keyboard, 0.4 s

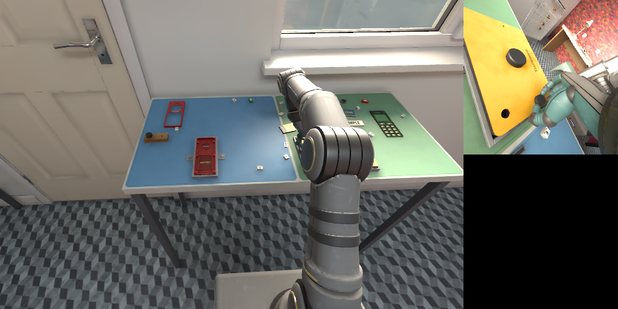R 225 506 461, 0 100 0, 51 0 -86, 13, tips 13 21 90, 14 58 92, 6 36 60. Base. Head -3 48. Camera 1327, 0 74 67, 100 0 0

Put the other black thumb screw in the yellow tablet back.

> r10 middle 0 0 1
